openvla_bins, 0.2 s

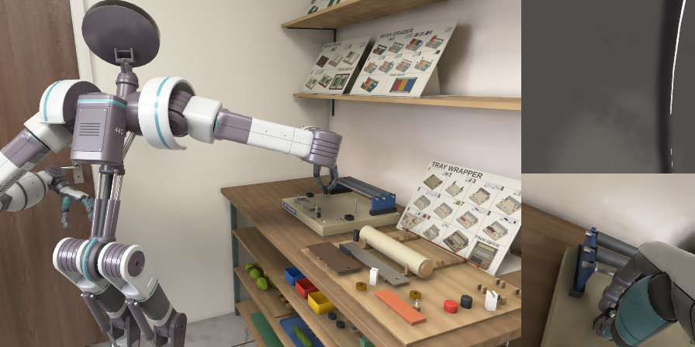R 301 57 1732, 7 96 26, 100 -7 2, 9, tips 22 43 153, 30 72 155, 6 72 154. L -761 203 1564, 19 96 -20, -98 20 7, 93, tips 21 -1 153, 30 -115 154, 6 -115 154. Base. Camera 1397, -2 -97 -24

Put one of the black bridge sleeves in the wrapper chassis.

128 132 129 128 128 128 0 128 128 128 128 128 128 128 128 128 128 128 128 128 128 128 199 128 128 128 128 128 128 128 128 128 128 128 128
